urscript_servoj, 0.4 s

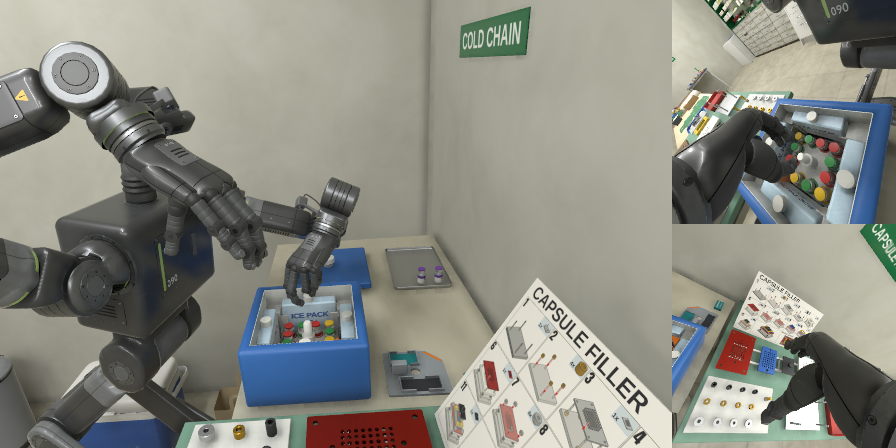R joints 12 129 32 107 121 -76 35, 380 -301 428, 0 0 -100, 100 0 0, 96, tips 15 -12 123, 21 106 124, 4 106 125, -13 107 122, -28 104 102. L joints 72 22 -47 105 102 -96 -36, 370 14 173, -4 -4 -100, 44 90 -5, 27, tips 15 -25 125, 23 -68 126, 6 -68 126, -10 -40 66, -22 -39 60. Torso joints 228. Base. Camera 646 -703 628, -25 90 -36, 97 24 -6
servoj([0.2172, 2.2601, 0.5574, 1.8728, 2.1069, -1.3289, 0.6038]) # right
rq_move(0) # right
set_thumb([0.015, -0.012, 0.123]) # right
set_index([0.021, 0.106, 0.124]) # right
set_middle([0.004, 0.106, 0.125]) # right
set_ring([-0.013, 0.107, 0.122]) # right
set_little([-0.028, 0.104, 0.102]) # right
servoj([1.2547, 0.3924, -0.8263, 1.8393, 1.7841, -1.6688, -0.6282]) # left
rq_move(183) # left
set_thumb([0.015, -0.025, 0.125]) # left
set_index([0.023, -0.068, 0.126]) # left
set_middle([0.006, -0.068, 0.126]) # left
set_ring([-0.010, -0.040, 0.066]) # left
set_little([-0.022, -0.039, 0.060]) # left
set_torso([0.228])
set_base([0.000, 0.000, 0.0000])

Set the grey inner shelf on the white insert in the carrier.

servoj([0.2180, 2.2593, 0.5571, 1.8732, 2.1068, -1.3296, 0.6034]) # right
servoj([1.2547, 0.3925, -0.8263, 1.8404, 1.7837, -1.6683, -0.6274]) # left
rq_move(182) # left
set_index([0.024, -0.067, 0.126]) # left
set_ring([-0.010, -0.040, 0.065]) # left
set_base([-0.029, -0.022, 0.1722])
